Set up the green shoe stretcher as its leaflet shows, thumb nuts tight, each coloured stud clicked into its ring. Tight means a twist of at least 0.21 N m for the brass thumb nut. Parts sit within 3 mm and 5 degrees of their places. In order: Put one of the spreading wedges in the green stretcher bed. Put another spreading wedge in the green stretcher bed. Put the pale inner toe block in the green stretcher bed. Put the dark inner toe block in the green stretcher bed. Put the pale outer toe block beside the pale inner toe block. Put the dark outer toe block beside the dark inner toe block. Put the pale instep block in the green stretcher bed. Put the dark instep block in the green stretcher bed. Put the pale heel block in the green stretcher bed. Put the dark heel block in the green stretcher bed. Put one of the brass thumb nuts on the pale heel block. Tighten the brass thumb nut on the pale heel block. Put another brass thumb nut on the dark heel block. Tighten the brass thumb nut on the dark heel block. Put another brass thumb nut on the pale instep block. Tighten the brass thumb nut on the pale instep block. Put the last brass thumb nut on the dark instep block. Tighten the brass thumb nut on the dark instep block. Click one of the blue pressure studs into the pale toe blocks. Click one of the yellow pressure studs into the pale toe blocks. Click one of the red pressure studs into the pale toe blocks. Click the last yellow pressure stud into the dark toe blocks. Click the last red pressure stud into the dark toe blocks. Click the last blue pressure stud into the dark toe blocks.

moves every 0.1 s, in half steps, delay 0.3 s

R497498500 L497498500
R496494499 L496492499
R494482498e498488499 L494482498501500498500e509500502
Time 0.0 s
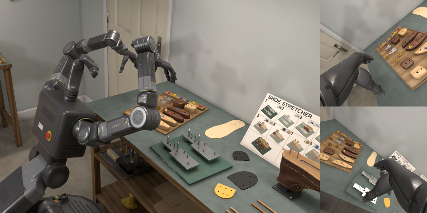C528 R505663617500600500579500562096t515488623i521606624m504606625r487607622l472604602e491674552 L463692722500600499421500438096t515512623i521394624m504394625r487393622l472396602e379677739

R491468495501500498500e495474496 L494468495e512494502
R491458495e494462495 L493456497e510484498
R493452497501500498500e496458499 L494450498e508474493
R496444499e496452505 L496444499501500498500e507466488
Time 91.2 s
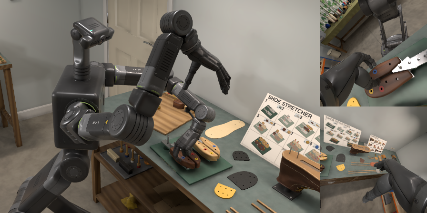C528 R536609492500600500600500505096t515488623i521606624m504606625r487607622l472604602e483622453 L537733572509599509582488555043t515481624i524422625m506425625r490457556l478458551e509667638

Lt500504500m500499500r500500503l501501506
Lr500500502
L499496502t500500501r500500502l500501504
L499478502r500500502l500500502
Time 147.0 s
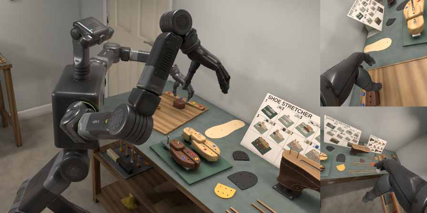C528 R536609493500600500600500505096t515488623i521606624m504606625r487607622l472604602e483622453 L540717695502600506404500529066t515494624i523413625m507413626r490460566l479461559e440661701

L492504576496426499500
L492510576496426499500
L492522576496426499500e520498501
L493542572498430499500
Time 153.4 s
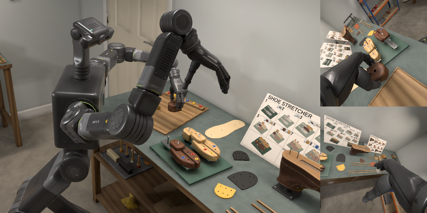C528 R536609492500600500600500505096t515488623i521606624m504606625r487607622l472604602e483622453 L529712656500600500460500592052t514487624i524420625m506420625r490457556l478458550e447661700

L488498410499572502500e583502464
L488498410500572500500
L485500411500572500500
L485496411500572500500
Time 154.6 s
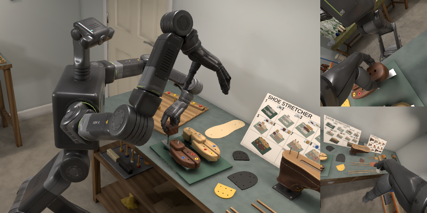C528 R537610492500600500600500505096t515488623i521606624m504606625r487607622l472604602e483622453 L522718607500600500583500556052t514487624i524420625m506420625r490457556l478458550e491666673

hold
hold
hold
hold
L497498503
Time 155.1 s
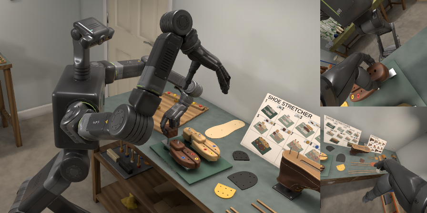C528 R536609492500600500600500505096t515488623i521606624m504606625r487607622l472604602e483622453 L521719607500600500583500556052t514487624i524420625m506420625r490457556l478458550e492667672

hold
hold
hold
L494500501502502501500
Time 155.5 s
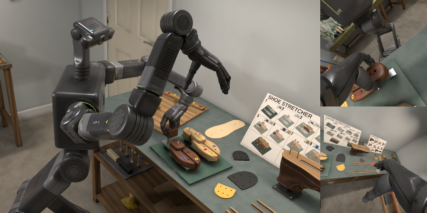C528 R536609492500600500600500505096t515488623i521606624m504606625r487607622l472604602e483622453 L522719607500600500583500556052t514487624i524420625m506420625r490457556l478458550e492667672

L492502501
L493504502
L496506502
L499508502
L497508500
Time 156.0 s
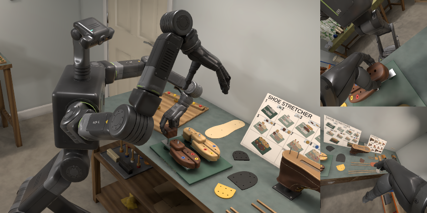C528 R537609492500600500600500505096t515488623i521606624m504606625r487607622l472604602e483622453 L521720607500600501583500555052t514487624i524420625m506420625r490457556l478458550e492667672

L497508500
L497510500
L499510502
L499510502
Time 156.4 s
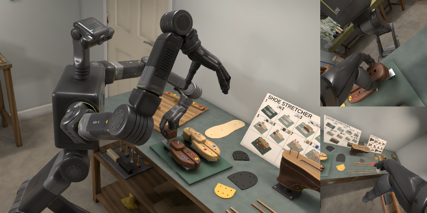C528 R537609492500600500600500505096t515488623i521606624m504606625r487607622l472604602e483622453 L521722607499600501583500555052t514487624i524420625m506420625r490457556l478458550e491668672

L497510500
L497508500
hold
hold
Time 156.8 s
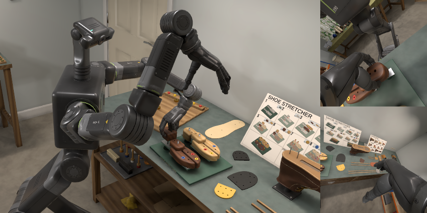C528 R536609492500600500600500505096t515488623i521606624m504606625r487607622l472604602e483622453 L521724607500600501583500555052t514487624i524420625m506420625r490457556l478458550e491669672

hold
L499502502
L499506502
L497510500t502473495m500513498
L497510500
L497514500
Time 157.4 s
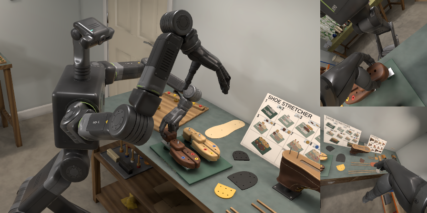C528 R536609492500600500600500505096t515488623i521606624m504606625r487607622l472604602e483622453 L521725607500600501583500555052t514487624i524420625m506420625r490457556l478458550e491670672

L497518500
L499524502
L499526502
L497524500
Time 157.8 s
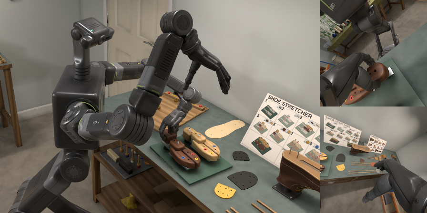C528 R537609492500600500600500505096t515488623i521606624m504606625r487607622l472604602e483622453 L521728607500600501583500555052t514487624i524420625m507420626r490457556l478458550e491671672

L497516500
L497508500
hold
hold
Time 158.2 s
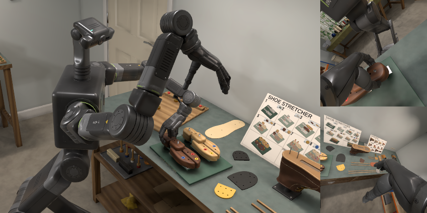C528 R537609492500600500600500505096t515488623i521606624m504606625r487607622l472604602e483622453 L521734607500600501583500555052t514487624i524420625m507420626r490457556l478458550e491674671

Lt502479497i499510499m499510498
Lt501493500i500503500m500503500
Lt500501500i500499500m500499500
Lt500501500i500499500
Lt500501500i500498500m500498500
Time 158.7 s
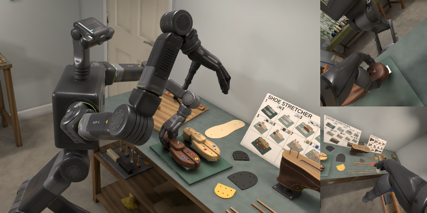C528 R536609492500600500600500505096t515488623i521606624m504606625r487607622l472604602e483622453 L521734607500600501583500555053t515488624i524420625m506420626r490457556l478458550e491674671

Lt500501500i500497500m500497500
Lt500505500i500494500m500494500r500501501l500501501
Li500495500r500501502l501503503
Lt500503500r500502506l500501504
Lr500501504l501502504
L499494502t501499500l501501505
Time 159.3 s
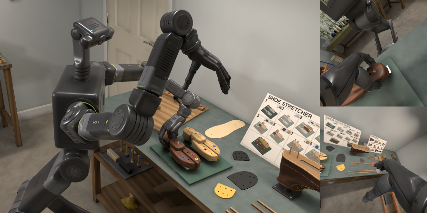C528 R537609492500600500600500505096t515488623i521606624m504606625r487607622l472604602e483622453 L521734607500600501583500555061t514491625i524416625m507416626r490457556l478458551e491674671

L499476502r500502503e502484501
L499454502r500502503l500500504e503472503
L499432502r500501503l500500502
L497426500r500500502
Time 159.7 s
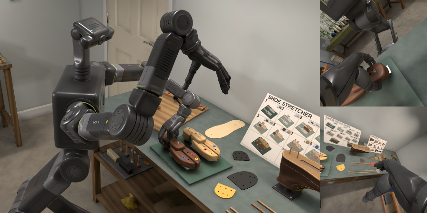C528 R537609492500600500600500505096t515488623i521606624m504606625r487607622l472604602e483622453 L521734607500600501583500555067t515494625i524413625m507413626r490459561l479461556e491674671

L499430502
L499446502r500499501
L499468502r500499501
L497486500
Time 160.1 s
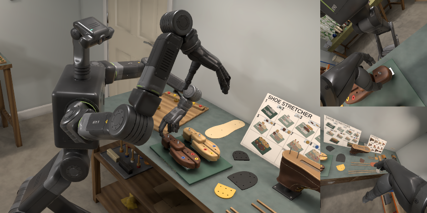C528 R536609492500600500600500505096t515488623i521606624m504606625r487607622l472604602e483622452 L521721607500600501583500555066t515494625i524413625m507413626r490461565l479461559e491667672

Lr500500501
hold
hold
B497502500
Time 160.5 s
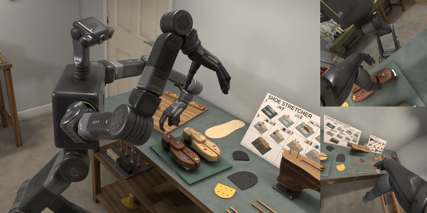C528 R537609492500600500600500505096t515488623i521606624m504606625r487607622l472604602e483622452 L521716607500600501583500555066t515494625i524413625m507413626r490460565l479461559e491666673

B488507500
B475515500
B463522499
B455527499
B450530499
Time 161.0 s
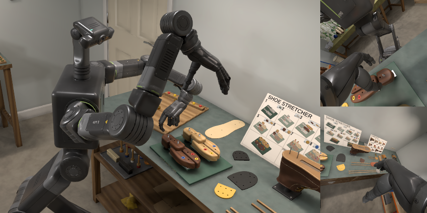C528 R536610492499600500600501505096t515488623i521606624m504606625r487607622l472604602e481622453 L520716608499600501583500555066t515494625i524413625m507413626r490460566l479461559e489666674

B451529500
B457526499
B465521499
B476514500
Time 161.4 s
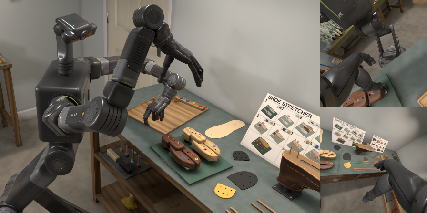C528 R514609504500600500600500505096t515488623i521606624m504606625r487607622l472604602e462622463 L499715619500600501583500555066t515494625i524413625m507413626r490460566l479461559e470666684

B489507500
hold
hold
hold
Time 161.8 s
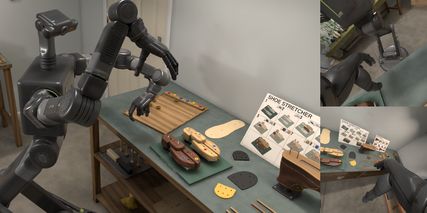C528 R498609513500600500600500505096t515488623i521606624m504606625r487607622l472604602e446622472 L483715627500600500584500555066t515494625i524413625m507413626r490460566l479461559e455666692

hold
L493496502500500500500
hold
L499498502
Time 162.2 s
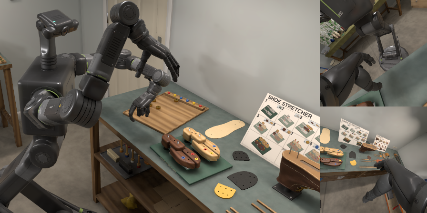C528 R500610511499600500600501505096t515488623i521606624m504606625r487607622l472604602e445622472 L484716627499600501584500555066t515494625i524413625m507413626r490460566l479461559e454666692

hold
hold
hold
L500498526500480500500t500499500i500502500m500502500
